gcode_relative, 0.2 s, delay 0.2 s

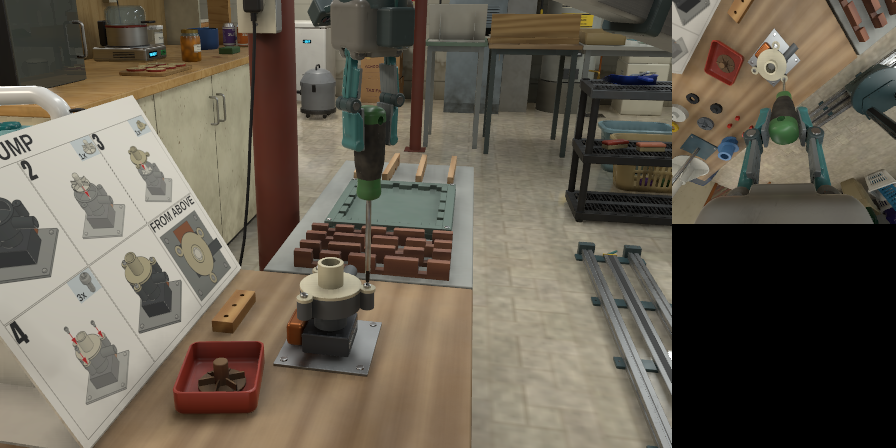R 782 384 265, 0 0 -100, -66 -75 0, 32. Base. Camera 678 1035 407, 20 -92 -35, -98 -21 0

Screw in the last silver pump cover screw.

G91 G1 X-0.2 Y-1.0 Z-6.3 A0.0 B0.0 C-0.4 S0.3
